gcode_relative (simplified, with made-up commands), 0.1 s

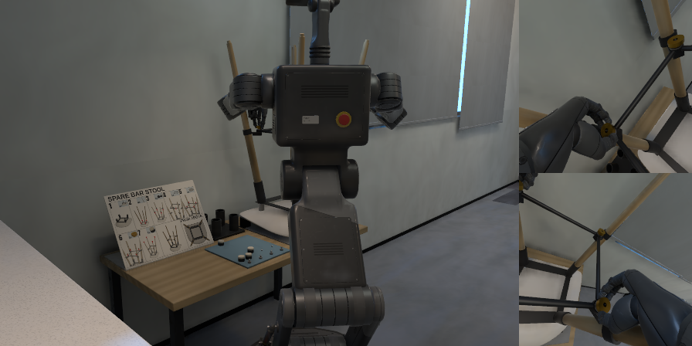R 653 -201 1047, -1 -3 -100, 97 25 -2, 20, tips 10 30 124, 24 63 125, 7 68 125, -10 41 61, -21 39 56. L 685 143 1046, 0 4 -100, -93 -35 -1, 18, tips 22 -33 123, 24 -66 125, 5 -65 125, -10 -41 59, -21 -40 54. Base. Camera -1428 279 1266, 98 -6 -21, -6 -100 0

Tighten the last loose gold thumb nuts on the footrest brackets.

T1 G91 G1 X0.4 Y0.2 Z0.2 A0.1 B-0.1 C-11.5 S4.4
T1 M100 (thumb) -0.3 -4.9 1.8
T1 M100 (index) 0.1 2.2 1.0
T1 M100 (middle) -0.3 2.7 1.1
T2 G91 G1 X-0.2 Y1.1 Z0.0 A-0.4 B0.3 C-11.9 S0.0
T2 M100 (thumb) -0.8 2.8 2.9
T2 M100 (index) -0.1 -1.3 1.1
T2 M100 (middle) -0.2 -2.7 1.9
T2 M100 (little) 0.1 -0.1 -1.1
